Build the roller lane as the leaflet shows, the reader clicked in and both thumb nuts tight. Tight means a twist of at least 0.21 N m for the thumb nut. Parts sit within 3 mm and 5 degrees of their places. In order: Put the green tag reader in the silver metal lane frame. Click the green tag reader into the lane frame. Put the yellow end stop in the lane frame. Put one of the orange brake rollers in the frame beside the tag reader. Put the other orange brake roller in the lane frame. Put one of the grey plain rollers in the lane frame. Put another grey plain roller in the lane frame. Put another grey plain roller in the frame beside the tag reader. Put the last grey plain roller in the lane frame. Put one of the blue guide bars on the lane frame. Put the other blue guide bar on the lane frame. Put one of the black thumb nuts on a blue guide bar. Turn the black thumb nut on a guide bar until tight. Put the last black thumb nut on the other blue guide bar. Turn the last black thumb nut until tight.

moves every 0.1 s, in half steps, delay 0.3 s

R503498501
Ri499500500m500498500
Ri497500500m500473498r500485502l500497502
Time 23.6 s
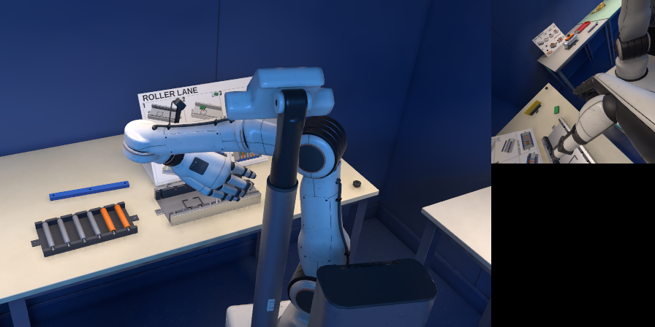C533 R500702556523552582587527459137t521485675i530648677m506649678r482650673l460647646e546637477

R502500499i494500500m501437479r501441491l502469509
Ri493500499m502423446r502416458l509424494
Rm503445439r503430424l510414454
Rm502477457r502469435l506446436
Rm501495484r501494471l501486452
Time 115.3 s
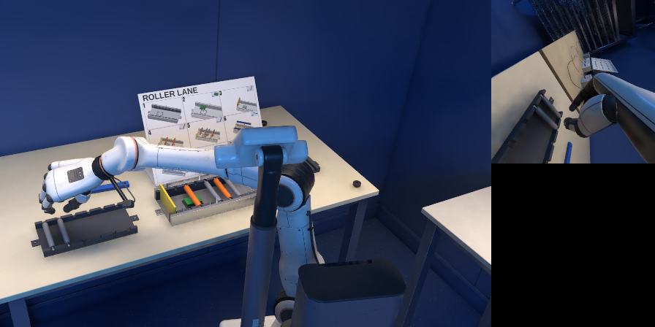C533 R391738542462584538413482453008t521546677i522587678m509562605r486557594l469556584e538676499

R502534499
R502520499
hold
hold
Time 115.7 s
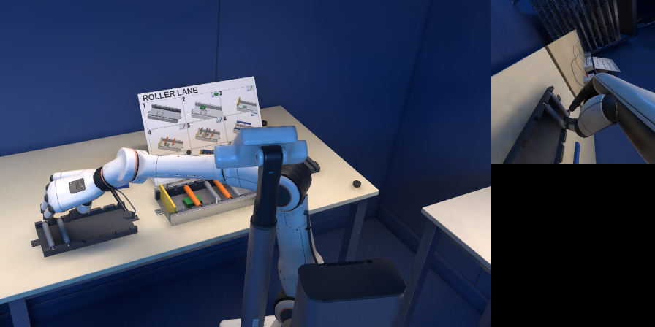C533 R390747542461584538414481453008t521546677i522587678m509562605r486557594l469556584e536676500

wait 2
R504508498
R507518497
R505522498502500499500
R504520500
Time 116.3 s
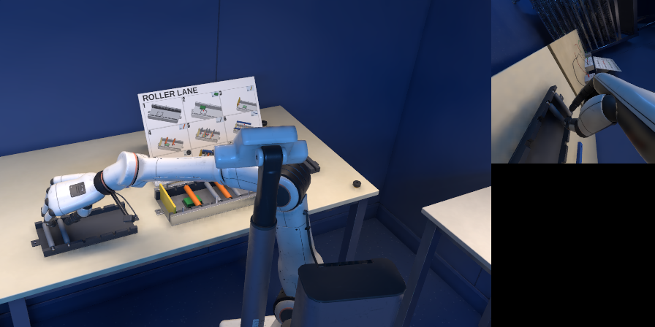C533 R390749542461584538414481453008t521546677i522587678m509562605r486557594l469556584e536676500

R504522500
R503518501
R502508499
R502502499
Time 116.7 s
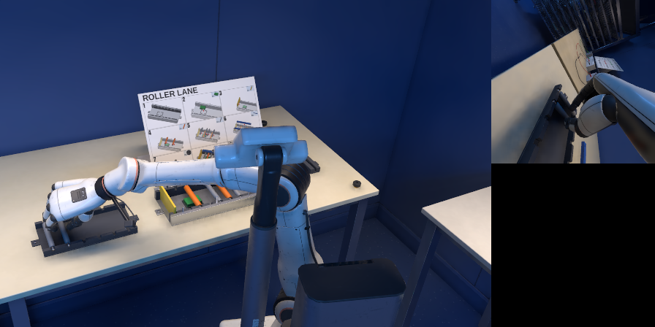C533 R391754542461584539414482453008t521546677i522587678m509562605r486557594l469556584e536676500

hold
hold
Rt500505500i500495500
hold
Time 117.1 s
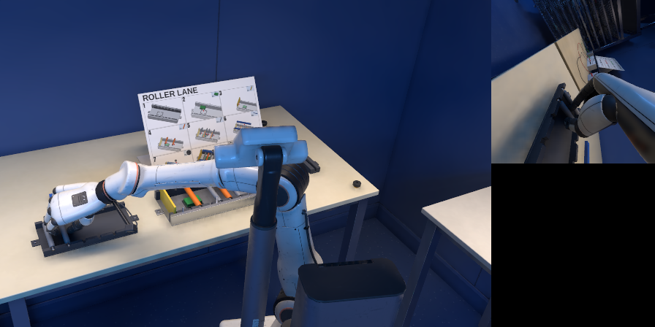C533 R391756542461584539414482453007t521546677i522587678m509562605r486557594l469556584e535676500

Rt501505500i501494500
Rt501500500i501494500
Ri501497500
Rt501506498i500496498r500501499
Rt501511497i501493497m500500496r500501496l501500497
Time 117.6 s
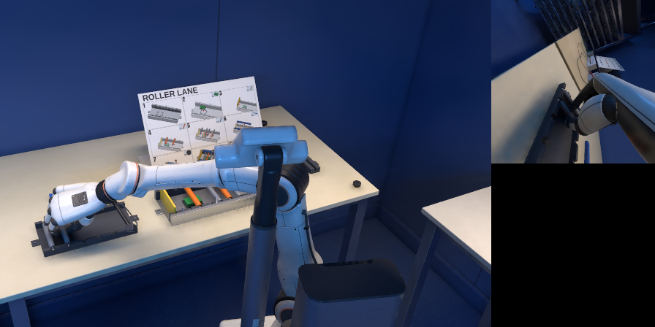C533 R391756542461584539414482453002t521549677i523582679m509562605r486557594l469556584e535676500

Rt501514496i501490496l501501496
Rm500500495r500500496
Rt501511497i501491497m500500495r500500496l501501496
Rt501507498i501495498r500501496
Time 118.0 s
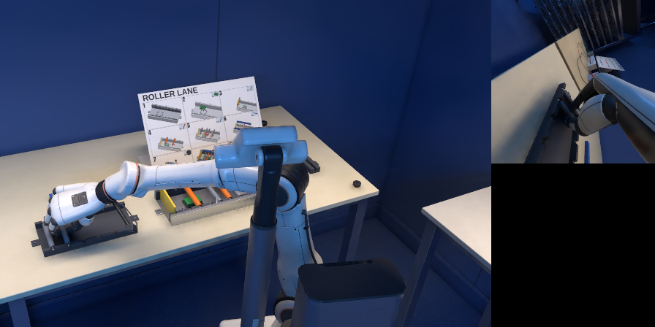C533 R391756542461584539414482453000t521549677i523581678m509562603r486557591l470556583e535676500

Rt501506499i501496499m500500496r500501496l500501497
Rm500500496r500501496l500501497
R502496499m500500496r500501497
R502490499t501508498i501494498m500501497r500502498
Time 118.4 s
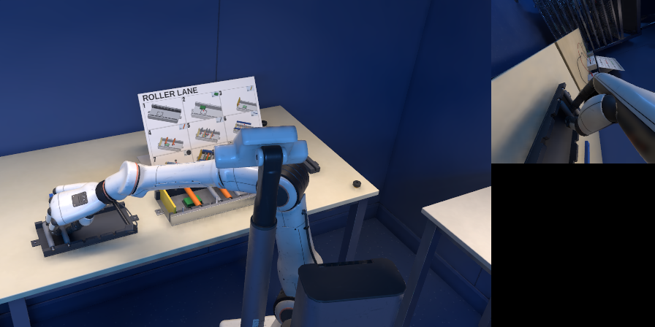C533 R391756542461584539414482453001t521550677i523581678m509562598r486558586l470557578e535676500

R502472499t501506498i500495498
R500444500t501507498
R508426503
R522420510
